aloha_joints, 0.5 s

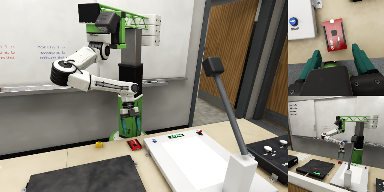R joints -8 81 -116 128 -136 77 -83, 483 321 76, 24 28 -93, 76 -65 0, 70. Torso joints 556. Camera 1215 711 569, -86 -38 -33, -42 91 4
[-0.139, 1.416, -2.025, 2.239, -2.377, 1.351, -1.452, 0.74, 0.556]

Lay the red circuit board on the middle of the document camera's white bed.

[-0.148, 1.380, -2.069, 2.165, -2.421, 1.300, -1.470, 0.74, 0.556]
